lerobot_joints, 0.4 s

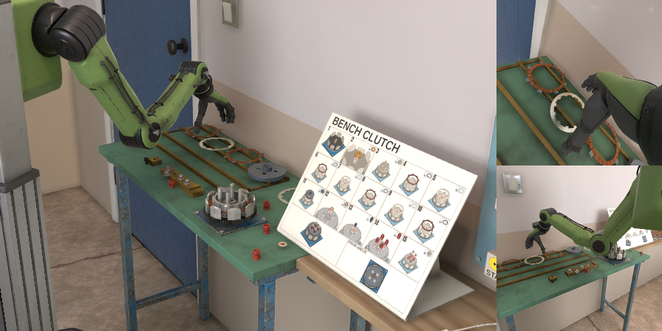R joints 27 5 87 -78 10, 623 -201 80, -1 3 -100, 98 -18 -2, 96, tips 15 -22 118, 22 115 119, 4 115 120, -12 116 116. Torso joints 714. Base. Camera -1193 -1232 844, 82 41 -40, 45 -89 1
{"j1.pos": 26.8, "j2.pos": 4.9, "j3.pos": 87.2, "j4.pos": -78.4, "j5.pos": 10.0, "grip.pos": 100, "thumb_x.pos": 15.0, "thumb_y.pos": -21.5, "thumb_z.pos": 117.8, "index_x.pos": 21.5, "index_y.pos": 114.6, "index_z.pos": 119.0, "middle_x.pos": 4.0, "middle_y.pos": 115.5, "middle_z.pos": 120.5, "ring_x.pos": -12.5, "ring_y.pos": 116.1, "ring_z.pos": 116.3, "t1.pos": 713.6, "forward.pos": 0.0, "left.pos": 0.0, "turn_left.pos": 0.0}

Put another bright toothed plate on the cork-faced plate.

{"j1.pos": 27.7, "j2.pos": 4.4, "j3.pos": 77.7, "j4.pos": -68.8, "j5.pos": 9.1, "grip.pos": 100, "thumb_x.pos": 15.0, "thumb_y.pos": -21.9, "thumb_z.pos": 117.5, "index_x.pos": 21.5, "index_y.pos": 114.6, "index_z.pos": 119.0, "middle_x.pos": 3.9, "middle_y.pos": 115.4, "middle_z.pos": 120.5, "ring_x.pos": -13.0, "ring_y.pos": 115.6, "ring_z.pos": 116.5, "t1.pos": 713.6, "forward.pos": 0.0, "left.pos": 0.0, "turn_left.pos": 0.0}
